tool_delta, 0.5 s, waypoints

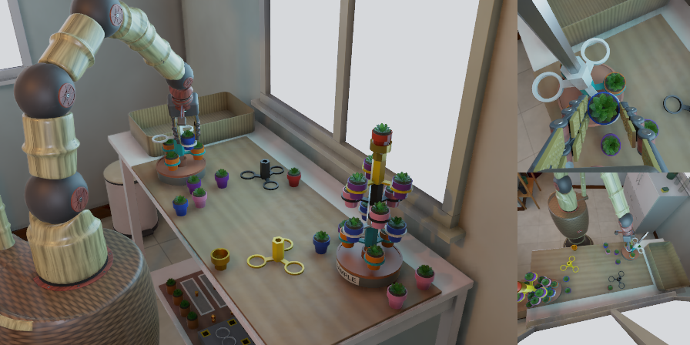R -250 801 1639, -4 90 43, 100 0 9, 46. Base. Camera 992, -1 50 87, 100 2 0

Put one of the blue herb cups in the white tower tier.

R497500504500500500516 B500499500
